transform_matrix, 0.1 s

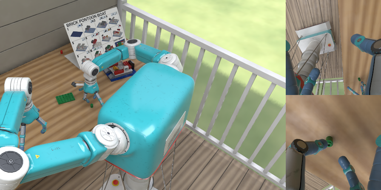R 409 -125 55, 1 0 -100, -17 -99 0, 29, tips 0 -21 123, 93 0 112, 0 21 123, -96 0 108. L 331 331 301, 1 0 -100, 87 49 0, 73, tips 0 43 123, 94 0 111, 0 -43 123, -93 0 111. Base. Camera -287 727 1134, 30 -66 -68, -86 -50 10
right matrix: 0.985 -0.171 0.007 0.409 -0.171 -0.985 -0.003 -0.125 0.007 0.001 -1.000 0.055; gripper: 0.029; thumb: 0.000 -0.021 0.123; index: 0.093 0.000 0.112; middle: 0.000 0.021 0.123; ring: -0.096 0.000 0.108
left matrix: -0.489 0.872 0.005 0.331 0.872 0.489 -0.002 0.331 -0.004 0.004 -1.000 0.301; gripper: 0.073; thumb: 0.000 0.043 0.123; index: 0.094 0.000 0.111; middle: 0.000 -0.043 0.123; ring: -0.093 0.000 0.111
base: 0.000 0.000 0.000

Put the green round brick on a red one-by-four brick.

right matrix: 0.985 -0.171 0.006 0.405 -0.171 -0.985 -0.002 -0.121 0.006 0.001 -1.000 0.046; index: 0.096 0.000 0.108; ring: -0.097 0.000 0.109
left matrix: -0.489 0.872 0.005 0.330 0.872 0.489 -0.002 0.331 -0.004 0.004 -1.000 0.301; index: 0.097 0.000 0.108; ring: -0.096 0.000 0.108
